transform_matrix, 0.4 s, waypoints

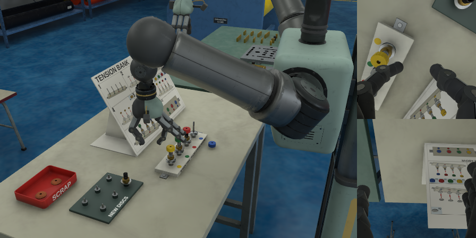R 528 -400 304, 0 0 -100, 0 100 0, 126, tips 0 -75 145, 23 74 147, 0 74 147, -23 74 147. L 482 100 110, -4 -1 -100, 96 28 -4, 36, tips 0 28 145, 23 -103 129, 0 -26 147, -23 -100 131. Base. Camera 89 1028 701, 27 -84 -46, -95 -30 -1
right matrix: -1.000 0.000 -0.002 0.528 0.000 1.000 0.003 -0.400 0.002 0.003 -1.000 0.304; gripper: 0.126; thumb: 0.000 -0.075 0.145; index: 0.023 0.074 0.147; middle: 0.000 0.074 0.147; ring: -0.023 0.074 0.147
left matrix: -0.279 0.960 -0.037 0.482 0.960 0.279 -0.007 0.100 0.004 -0.037 -0.999 0.110; gripper: 0.036; thumb: 0.000 0.028 0.145; index: 0.023 -0.103 0.129; middle: 0.000 -0.026 0.147; ring: -0.023 -0.100 0.131
base: 0.000 0.000 0.000

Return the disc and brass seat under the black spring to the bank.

right matrix: -1.000 0.000 -0.001 0.528 0.000 1.000 0.001 -0.399 0.001 0.001 -1.000 0.304
left matrix: -0.288 0.957 -0.033 0.517 0.958 0.288 -0.001 0.198 0.008 -0.032 -0.999 0.096; index: 0.023 -0.102 0.130; ring: -0.023 -0.103 0.128
